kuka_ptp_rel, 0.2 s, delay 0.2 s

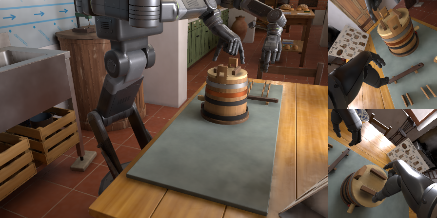R joints 85 8 -91 98 -132 84 -100, 460 86 1048, 1 -4 -100, 98 21 1, 68, tips 14 -10 124, 15 103 124, 6 44 66, -10 42 59, -22 41 53. L joints 89 53 -107 71 132 -55 -71, 524 304 980, 0 0 -100, -31 95 0, 38, tips 15 -20 124, 24 -73 126, 7 -73 125, -10 -40 66, -21 -39 60. Torso joints 394. Base. Camera 982 -869 1315, -62 67 -41, 74 67 -2

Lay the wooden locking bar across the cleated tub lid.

R: PTP_REL {A1 1.17, A2 7.55, A3 1.71, A4 4.38, A5 3.03, A6 -1.95, A7 -4.92}
R: GRIP(71.3)
R: SET_middle({middle_x 0.0, middle_y -0.1, middle_z 1.9})
R: SET_ring({ring_x 0.1, ring_y 0.1, ring_z 1.0})
R: SET_little({little_x 0.5, little_y 0.1, little_z 1.3})
L: PTP_REL {A1 -4.24, A2 -2.47, A3 -0.55, A4 -4.12, A5 2.78, A6 2.37, A7 -4.76}
L: GRIP(38.2)
